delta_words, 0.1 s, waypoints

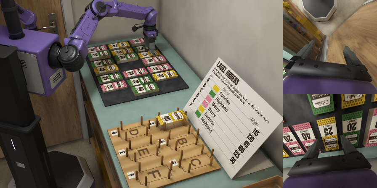R 47 918 1614, 0 100 -1, -33 1 94, 69. L -593 896 1531, 0 100 0, -84 0 55, 94. Base. Camera 1831, 0 62 79, 100 0 0

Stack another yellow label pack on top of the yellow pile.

R down 15 tipaway 1 L left 1 tipaway 0 B501500500
